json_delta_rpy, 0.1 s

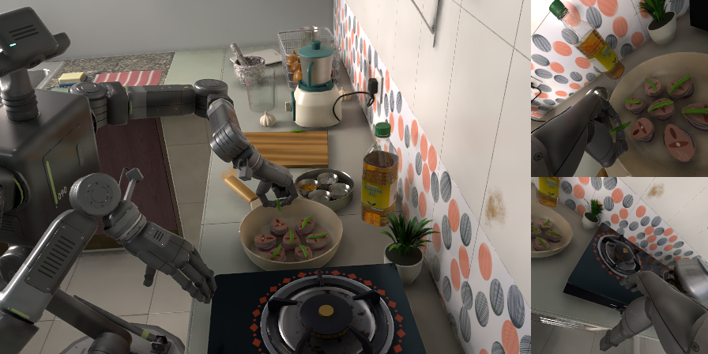R 434 -245 984, 0 0 -100, 100 0 0, 96, tips 15 -12 123, 21 106 124, 4 106 125, -13 107 122, -28 104 102. L 532 169 860, 0 0 -100, -92 -39 0, 0, tips 17 -35 106, 19 -55 108, 7 -43 71, -10 -41 63, -21 -39 57. Base. Camera 763 -859 1631, -21 81 -54, 98 20 -7

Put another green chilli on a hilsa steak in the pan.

{"right": {"position": {"x": 0.0, "y": -0.5, "z": -0.1}}, "left": {"position": {"x": 0.5, "y": -4.1, "z": -8.8}, "rotation": {"roll": 0.2, "pitch": 0.1, "yaw": 0.6}}}
